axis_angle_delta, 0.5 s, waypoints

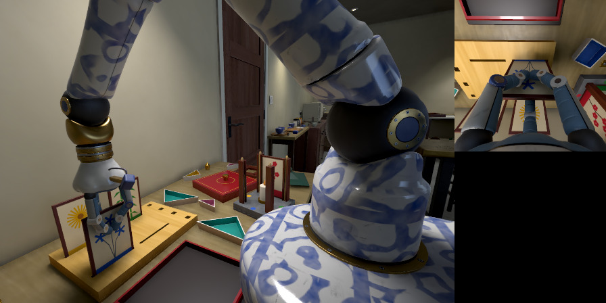R 510 135 119, 0 0 -100, 49 87 0, 3, tips 0 -9 146, 6 3 147, -12 6 147. Base. Camera 93 342 364, 49 -84 -23, -87 -49 -3

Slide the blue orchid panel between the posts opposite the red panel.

position: -0.1 -0.2 3.3; rotation: 0.00 -0.03 -1.00 0.8; gripper: 1.0; thumb: 0.0 1.7 -0.9; index: -2.0 -1.1 -1.5; middle: 2.3 -1.3 -1.4
